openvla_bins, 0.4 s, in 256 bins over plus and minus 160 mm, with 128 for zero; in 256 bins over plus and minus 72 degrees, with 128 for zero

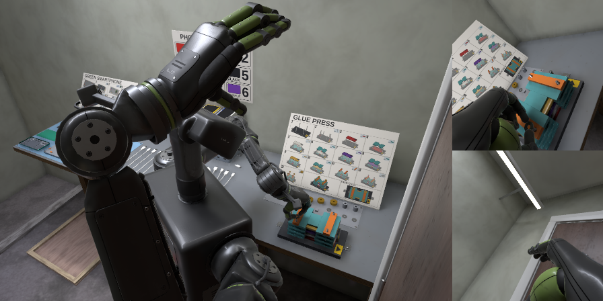R 35 -110 432, 73 -2 68, 28 -90 -33, 96, tips 15 -12 123, 21 106 124, 4 106 125, -13 107 122, -28 104 102. L 237 223 1103, 5 83 56, -87 31 -39, 4, tips 17 -32 107, 18 -59 108, 6 -43 69, -10 -41 62, -21 -40 56. Base. Camera 920, -4 -83 -55

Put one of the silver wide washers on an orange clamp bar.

128 128 129 128 128 128 255 128 128 128 128 128 128 128 128 128 128 128 128 128 128 128 128 132 131 128 128 128 3 128 128 128 128 128 128 128 128 128 128 128 128 128 128 128 128 128 128
